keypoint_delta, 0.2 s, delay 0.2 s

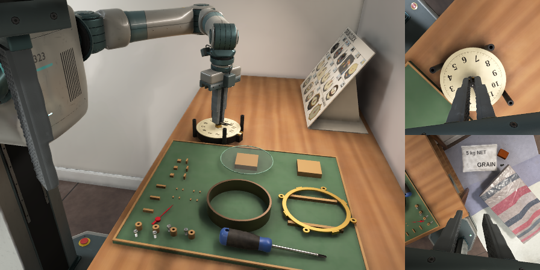R -155 161 212, 0 100 1, -73 1 -68, 40. L 48 450 932, -4 100 4, 73 0 68, 11. Base. Camera 508, 0 48 88, 100 0 0

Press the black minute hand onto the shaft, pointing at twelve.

R500500500 L500500500507500507492499494 B500500500
